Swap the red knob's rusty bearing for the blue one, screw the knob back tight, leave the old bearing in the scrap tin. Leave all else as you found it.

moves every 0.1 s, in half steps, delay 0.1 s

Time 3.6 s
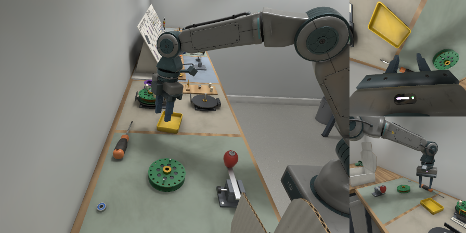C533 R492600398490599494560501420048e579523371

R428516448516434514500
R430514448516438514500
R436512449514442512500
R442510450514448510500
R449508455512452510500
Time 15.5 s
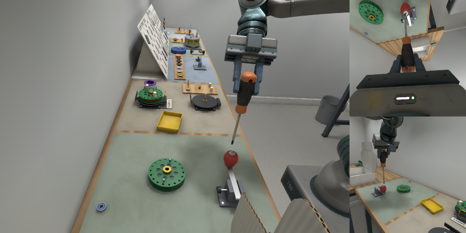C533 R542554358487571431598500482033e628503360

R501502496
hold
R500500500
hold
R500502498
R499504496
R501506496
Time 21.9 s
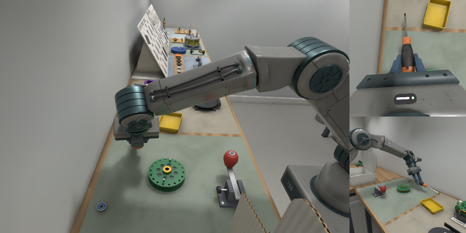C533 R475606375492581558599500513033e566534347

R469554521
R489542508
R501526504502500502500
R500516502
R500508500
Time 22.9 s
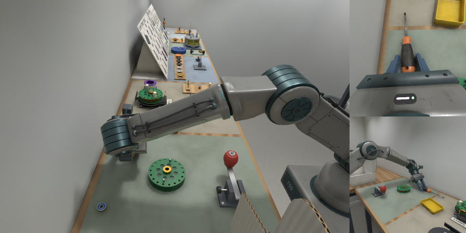C533 R469618379494575566600500510045e556547343

hold
R502486500
R501464496
R511442490498502500500
R530436485492508499500
R556442484486516500500
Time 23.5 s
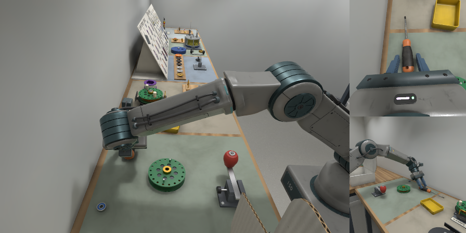C533 R470612378494575565600500509045e558545344

R578456480480524499500
R591468474476530500472
R595474474474532500500
R597476473474530502500
R595478474472530504500
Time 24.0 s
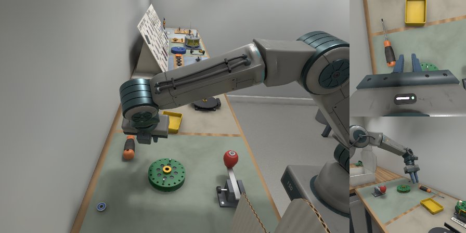C533 R489601372505586551599500489017e571529347

R595480474473530506500
R595482474475532506500
R593484474475532506500
R593486474475530508500
R591488476475530510500
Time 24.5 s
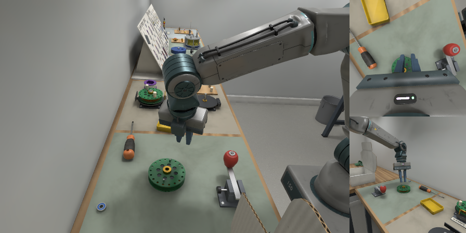C533 R513596365511595528593501463017e590514352

R591488474475530512500
R587490473477530511500
R581494476479528511500
R568498482483524511500
R551500486487518508500
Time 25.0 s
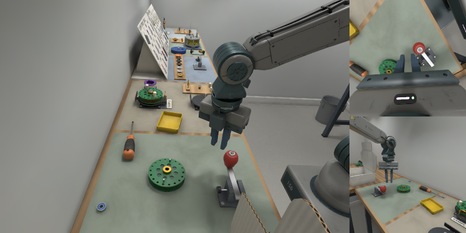C533 R535594358504600506580500441017e615505355

R531500491491536505500
R514500496496574503500
R504500499500604500500
R500500500502616500500
R500500500502618500500
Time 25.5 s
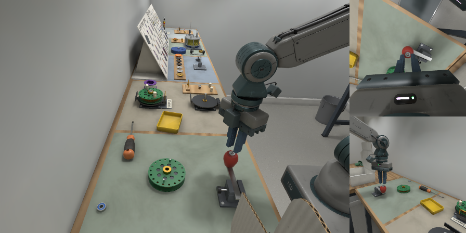C533 R543594356500600499542499409017e625503356

R500500500500620500500
R498500500500620500500
R498500500500618500500
R500500500500618500500
R500500500500618500500
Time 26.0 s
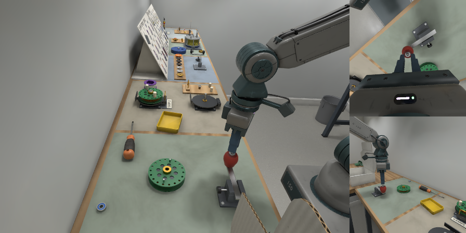C533 R542594356499600500443500418017e625503356

R500500502500620500500
R500500500500620500500
R500500500500594500500
R500498500500548500500
R500500500500514500500
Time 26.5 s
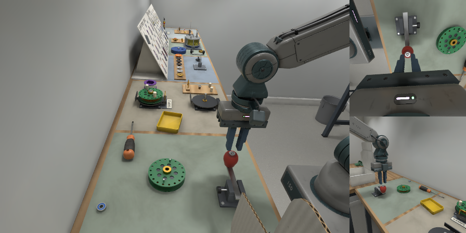C533 R543594356499600500400499503017e625503356

hold
hold
R500502500500500500496
R500506500
R500510500
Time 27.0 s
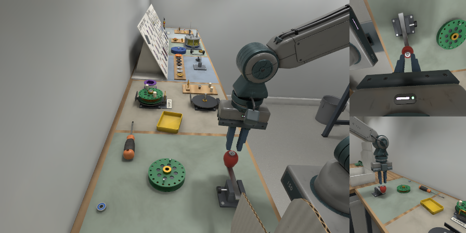C533 R543594356499600500400499509015e625503356

R500512500
R500514500
R500512500
R500510500
R500508500
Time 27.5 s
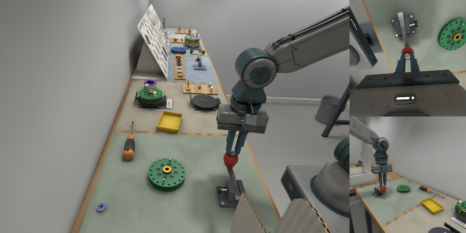C533 R543597356499600500400499509013e623503356

R500508502
R500508500
R500500500
hold
hold
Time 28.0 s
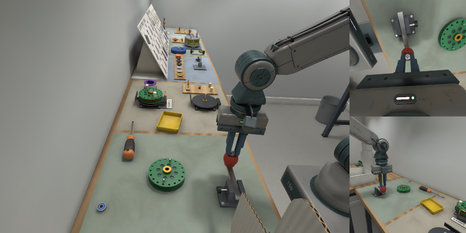C533 R543598356499600500400499509013e623503356

hold
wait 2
R500500502500454498494
R502498502500408498500
R500498502500384498500
R500498502500382500500
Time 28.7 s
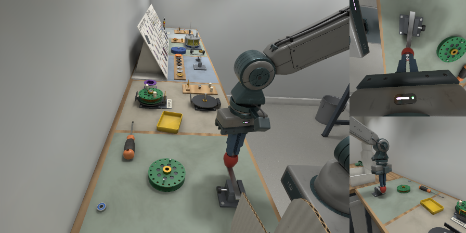C533 R543598356500600500405500469008e623504356

R500498502500382500497
R502498502500382500500
R502498502500382500500
R502498502500382500500
R502498502500382500500
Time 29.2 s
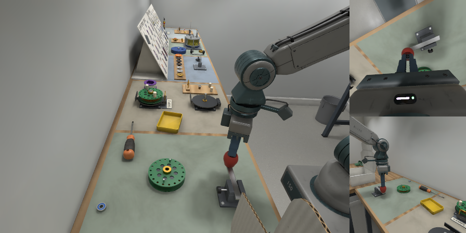C533 R543598356499600500478500402008e623503356

R502498502500382498500
R502498502500382498500
R502498502500382500500
R500498502500382500500
R500498502500382500500
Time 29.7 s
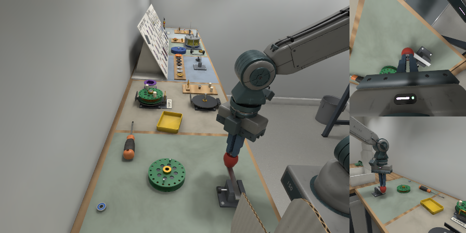C533 R543598356499600500573501431008e623503356

R500498502500382500500
R500498502498382500500
R500498502500382500500
R500498502500382500500
R500498502500382500500
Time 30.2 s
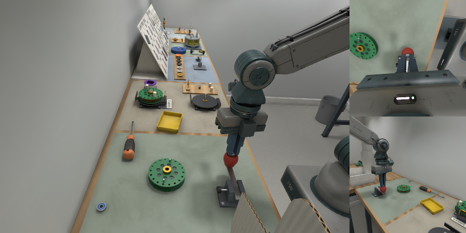C533 R543598356500600500596501528008e623503356

R500498502500382500500
R500498502500382500500
R500498502500396500509
R500498502500474500500
R500500500500558500500
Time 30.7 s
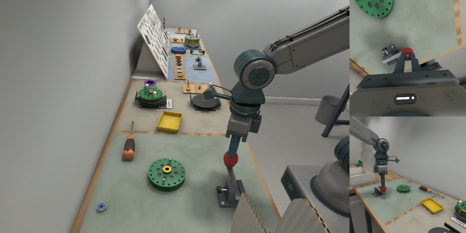C533 R543598357500600500534500594017e623503356

R500502500500608500500
R500500500500618500500
R500500500502618500500
R500500500502618500500
R500500500500618500500
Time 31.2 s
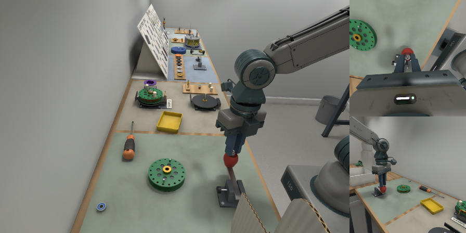C533 R543598357500600500595500530017e623503356

R500500500500618500500
R500500500500618500500
R500500500502618500500
R500498500500618500500
R500500500500618500500
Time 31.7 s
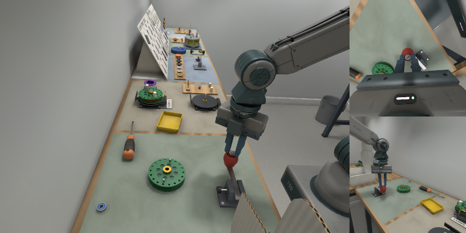C533 R543598357499600500574501433017e623503356

R500500500500618500500
R500500500500618498500
R500500500500618500500
R500500500502618500500
R502500500502616500500
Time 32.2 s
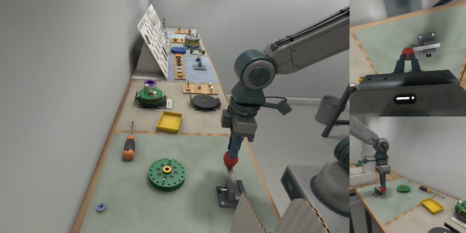C533 R543598357500600500480500402017e623503356

R500500500500616500500
R500500502500618500500
R500500500500618500500
R500500500500618500500
R500500500500618500500
